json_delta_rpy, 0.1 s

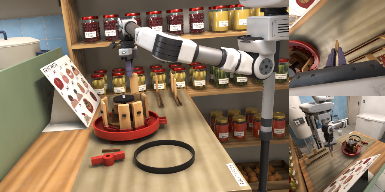R 721 -236 178, 0 0 -100, -34 -94 0, 9. Base. Camera 669 1052 432, 0 -96 -27, -100 2 -8

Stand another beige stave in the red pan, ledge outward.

{"arm": {"position": {"x": 15.2, "y": 18.8, "z": 0.6}, "rotation": {"roll": -0.1, "pitch": 0.1, "yaw": 6.4}, "grip": 0.00}}
